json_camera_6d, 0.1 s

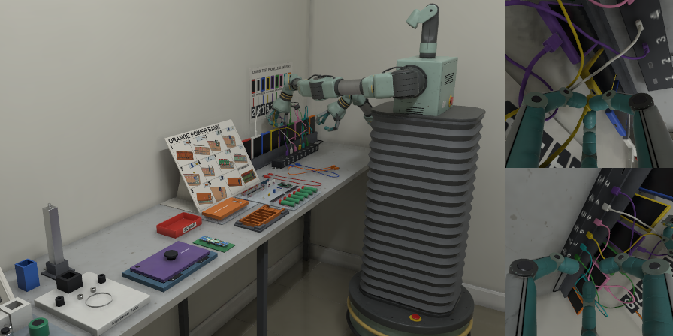R 343 -210 2421, -56 61 56, -63 -76 20, 30, tips 0 -23 132, 20 12 133, -20 12 133. L 106 -212 2418, -34 81 48, 77 53 -36, 7, tips 0 9 132, 12 -6 133, -11 -5 133. Base. Camera 679, 0 -96 -29
{"right": {"position": [0.343, -0.210, 2.421], "rotation": [-0.543, 0.240, -0.805, -0.625, -0.755, 0.197], "gripper": 0.030, "thumb": [0.000, -0.023, 0.132], "index": [0.020, 0.012, 0.133], "middle": [-0.020, 0.012, 0.133]}, "left": {"position": [0.106, -0.212, 2.418], "rotation": [0.543, -0.247, 0.803, 0.769, 0.531, -0.357], "gripper": 0.007, "thumb": [0.000, 0.009, 0.132], "index": [0.012, -0.006, 0.133], "middle": [-0.011, -0.005, 0.133]}, "base": [0.000, 0.000, 0.000]}

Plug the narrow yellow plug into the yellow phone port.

{"right": {"position": [0.343, -0.210, 2.420], "rotation": [-0.543, 0.240, -0.805, -0.625, -0.755, 0.197], "gripper": 0.031, "thumb": [0.000, -0.022, 0.133], "index": [0.020, 0.012, 0.133], "middle": [-0.020, 0.012, 0.133]}, "left": {"position": [0.105, -0.206, 2.418], "rotation": [0.542, -0.251, 0.802, 0.771, 0.528, -0.356], "gripper": 0.008, "thumb": [0.000, -0.007, 0.119], "index": [-0.013, 0.007, 0.110], "middle": [0.013, 0.007, 0.110]}, "base": [0.000, 0.000, 0.000]}
